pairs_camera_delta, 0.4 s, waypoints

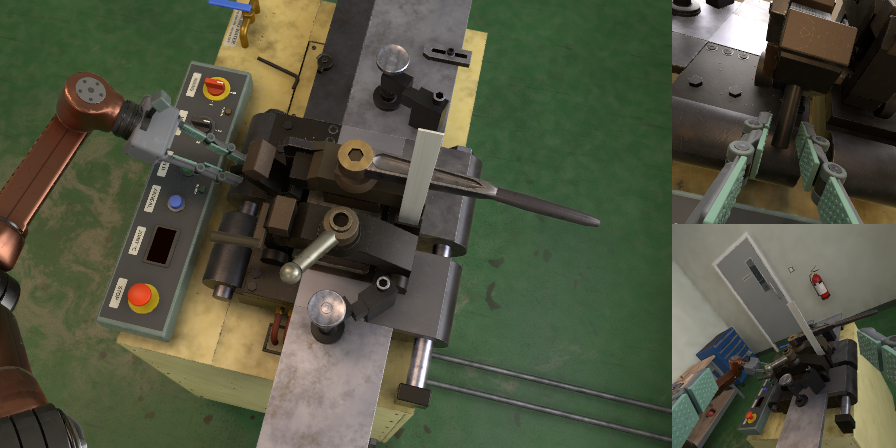R 224 404 621, -18 -89 42, 94 -4 34, 138. L -183 -101 1235, 84 37 40, -23 91 -35, 30. Camera 2067, 0 -36 -93

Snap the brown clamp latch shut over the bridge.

R: position x=+0 y=+0 z=+0 | L: position x=+0 y=+1 z=+2 rotation rx=+0.1 ry=-0.3 rz=+0.0 grip=-30
